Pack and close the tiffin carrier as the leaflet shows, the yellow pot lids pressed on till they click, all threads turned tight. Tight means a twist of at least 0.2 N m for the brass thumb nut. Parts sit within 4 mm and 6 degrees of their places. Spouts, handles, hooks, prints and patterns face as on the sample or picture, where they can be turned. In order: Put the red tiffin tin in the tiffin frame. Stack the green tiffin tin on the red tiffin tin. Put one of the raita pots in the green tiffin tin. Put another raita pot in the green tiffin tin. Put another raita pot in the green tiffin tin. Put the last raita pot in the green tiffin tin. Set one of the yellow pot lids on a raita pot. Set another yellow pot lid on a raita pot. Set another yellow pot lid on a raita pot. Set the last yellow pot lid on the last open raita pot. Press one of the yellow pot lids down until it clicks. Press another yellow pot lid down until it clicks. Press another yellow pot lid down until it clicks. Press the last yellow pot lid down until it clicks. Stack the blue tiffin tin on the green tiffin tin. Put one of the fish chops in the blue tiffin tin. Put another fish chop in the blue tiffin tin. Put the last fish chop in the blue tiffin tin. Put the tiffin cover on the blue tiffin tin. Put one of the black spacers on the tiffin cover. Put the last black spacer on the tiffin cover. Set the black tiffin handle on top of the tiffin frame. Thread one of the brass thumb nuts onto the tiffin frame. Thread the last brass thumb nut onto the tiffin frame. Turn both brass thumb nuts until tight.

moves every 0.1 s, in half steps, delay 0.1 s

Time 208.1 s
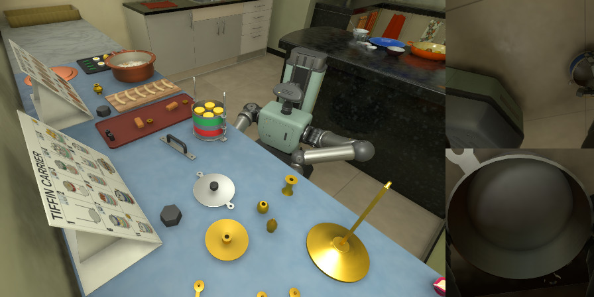C542 R519845458500600500551500414126t500422643i523571646m500577644r477573646e514731519 L597763444500600500405500468126t500586639i523416640m500416640r477416640e669670446

Rt500513505i500492502r500491503
R501494502t500515506i500493502m500492503
R501488502t500518507i500492502m500490503r500491502
R510484506
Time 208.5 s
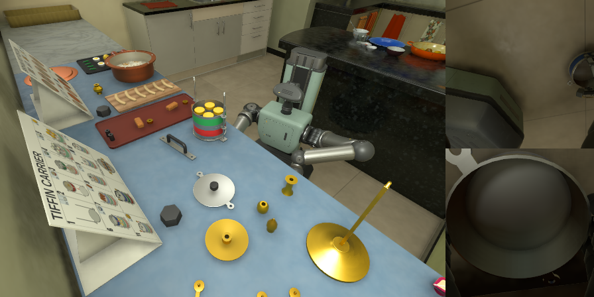C542 R519844458500600500552500414126t500421643i523569647m500574646r477570647e513730519 L597763443500600500405500468126t500585639i523416640m500416640r477416640e669670446

R524484519
R536488529m500490502r500491502
R539490531e482488509
R539494531e488490507
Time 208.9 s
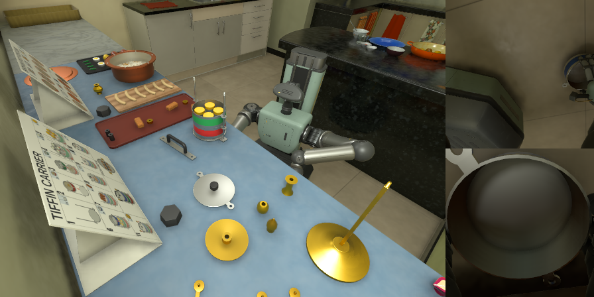C542 R525842462500600500552500414126t500421643i523569647m500573645r477570646e510728521 L597763444500600500405500468126t500586639i523416640m500416640r477416640e669670446

R537496532502500499500e490496507
R533496528e494498506
R524496519
R515496510
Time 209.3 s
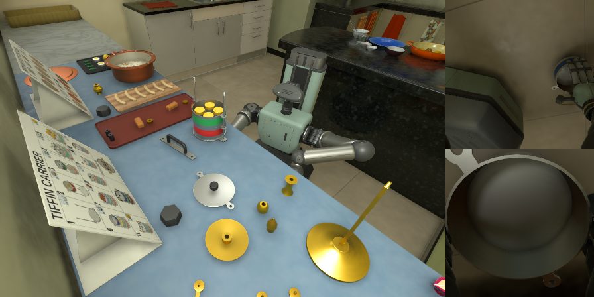C542 R533841468500600501552500414126t500421643i523569647m500573645r477570646e507726523 L597763443500600500405500468126t500585639i523416640m500416640r477416640e669670446

hold
hold
hold
R502484504
R503466510500496500500
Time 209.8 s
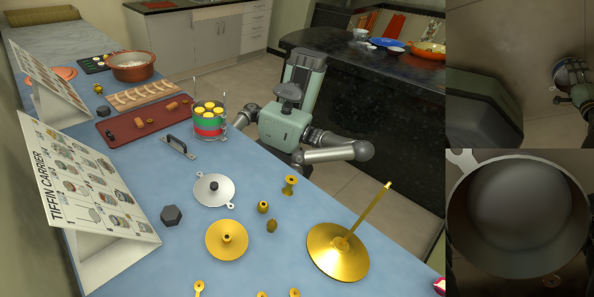C542 R534841469500600501552501414126t500421643i523569647m500573645r477570646e507726523 L597763444500600500405500468126t500586639i523416640m500416640r477416640e669670446

R502442517500484500500
R501426524500474500500
R502418526499468498500e474434519 Le497502499
R502420526499464498500
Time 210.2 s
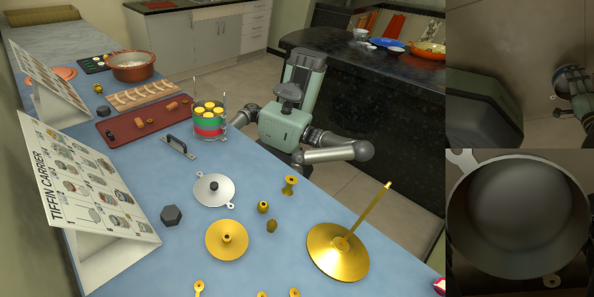C542 R534830473500600500561500420126t500421643i523569647m500573645r477570646e502718526 L597763444500600500405500468126t500586639i523416640m500416640r477416640e669670446

R502422526500462500500
R504422525502462499500
R504424525502464499500
R502422526500464500500e492440523
